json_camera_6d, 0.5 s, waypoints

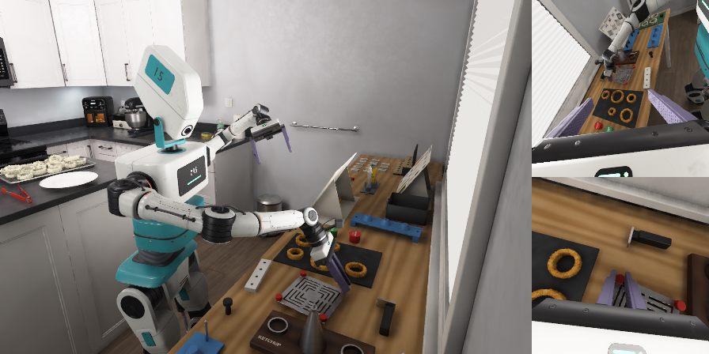R 258 349 1043, 51 86 8, -35 29 -89, 20. L 35 -93 1344, 23 80 -55, -93 35 13, 128. Base. Camera 1566, 0 -95 -32
{"right": {"position": [0.258, 0.349, 1.043], "rotation": [0.785, -0.427, -0.448, -0.350, 0.292, -0.890], "gripper": 0.020}, "left": {"position": [0.035, -0.093, 1.344], "rotation": [-0.294, -0.483, -0.825, -0.929, 0.349, 0.127], "gripper": 0.128}, "base": [0.000, 0.000, 0.000]}

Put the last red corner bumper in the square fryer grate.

{"right": {"position": [0.258, 0.358, 1.045], "rotation": [0.784, -0.429, -0.448, -0.349, 0.292, -0.890], "gripper": 0.036}, "left": {"position": [0.035, -0.092, 1.344], "rotation": [-0.294, -0.483, -0.825, -0.929, 0.349, 0.127], "gripper": 0.128}, "base": [0.000, 0.000, 0.000]}
